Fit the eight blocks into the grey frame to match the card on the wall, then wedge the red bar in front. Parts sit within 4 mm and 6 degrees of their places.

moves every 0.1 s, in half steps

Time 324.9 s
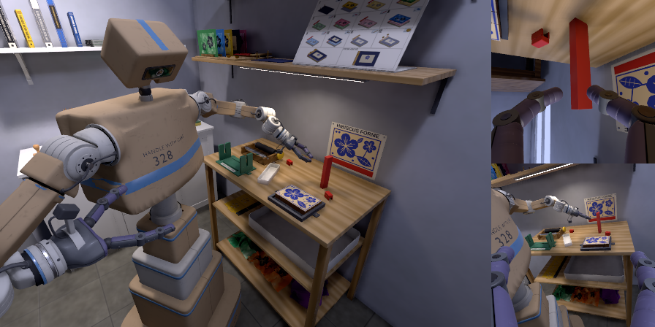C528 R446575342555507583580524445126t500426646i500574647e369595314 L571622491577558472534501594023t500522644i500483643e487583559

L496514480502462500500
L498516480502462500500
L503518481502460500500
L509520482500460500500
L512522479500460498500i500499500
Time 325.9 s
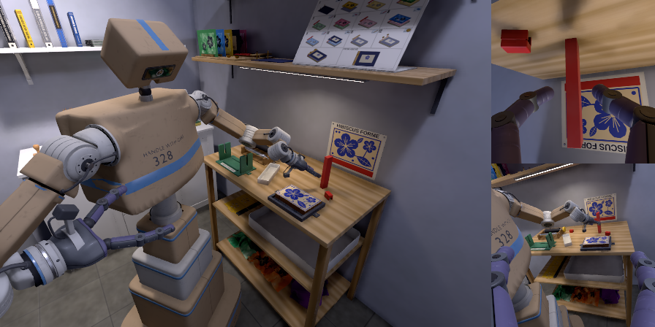C528 R446575342555507583580524445126t500426646i500574647e369595314 L576635481576558529465500594042t500529646i500471647e502604517

L511514492500476498500
L506508497
L500502500500496500500
hold
hold
hold
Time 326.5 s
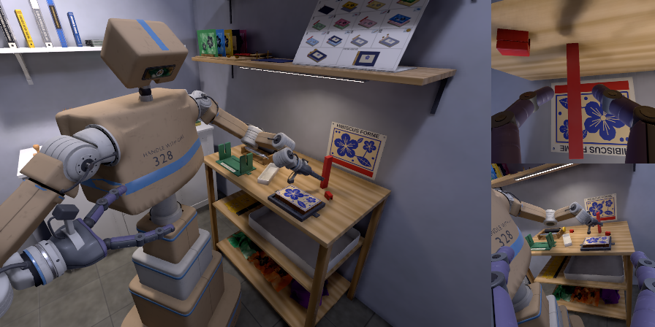C528 R446575342555507583580524445126t500426646i500574647e369595314 L578637479573557537454500589042t500529646i500471647e505602512

hold
hold
L501498504
hold
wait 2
L510498510t500496499i500505499
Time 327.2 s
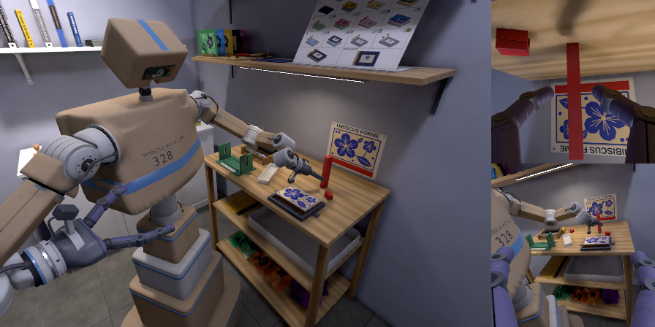C528 R446575342555507583580524445126t500426646i500574647e369595314 L578637480573557537454500589042t500529646i500471647e505602512

L523498516t500486496i500520494
L530496519t500494498i500509498
L530496519t500484495i500522492
L528496519t500507502i500491503
L523496516
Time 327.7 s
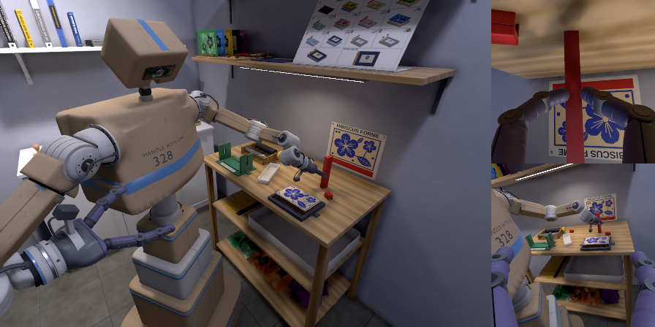C528 R446575342555507583580524445126t500426646i500574647e369595314 L586637484573557537454500589010t500516642i500489641e509595514

L514496512i500485505
hold
hold
hold
hold
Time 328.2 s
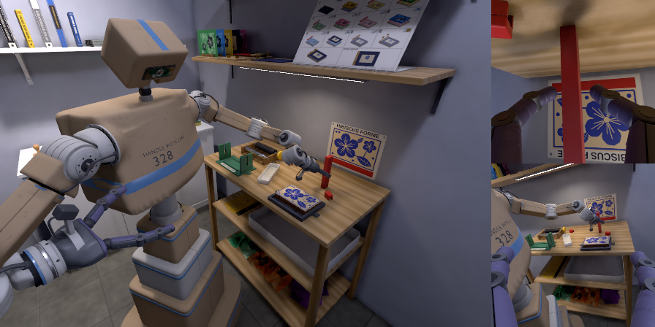C528 R446575342555507583580524445126t500426646i500574647e369595314 L588637485573557537454500589036t500527646i500474646e510594514

hold
hold
hold
hold
hold
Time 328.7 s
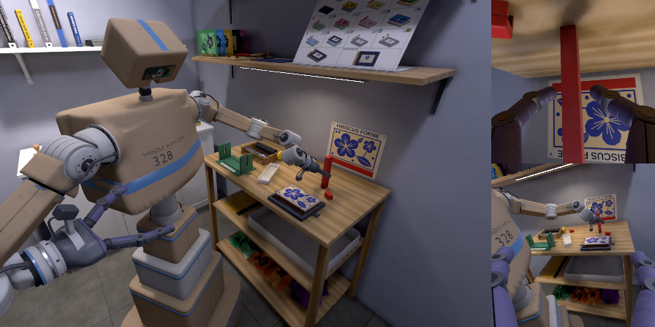C528 R446575342555507583580524445126t500426646i500574647e369595314 L588637485573557537455500589036t500527646i500474646e510594514

hold
hold
hold
hold
hold
